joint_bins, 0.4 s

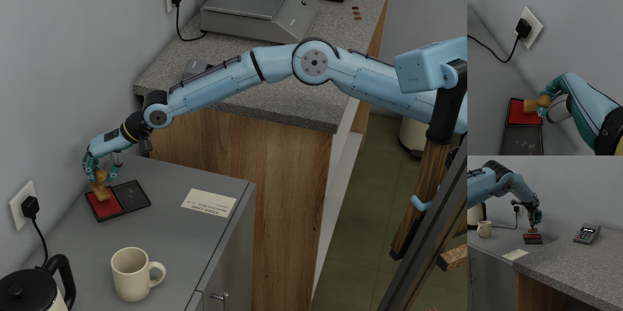R joints -47 68 27 51 -22 17 -6, 662 733 100, 7 20 -98, 31 93 21, 21, tips 15 29 124, 21 65 126, 4 64 125, -12 58 122, -28 61 109. Torso joints 619. Camera -557 972 1103, 71 -35 -61, -44 -90 1

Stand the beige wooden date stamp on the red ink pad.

120 146 129 90 129 169 122 17 128 126 128 128 129 128 129 129 128 128 128 128 128 128 128 128
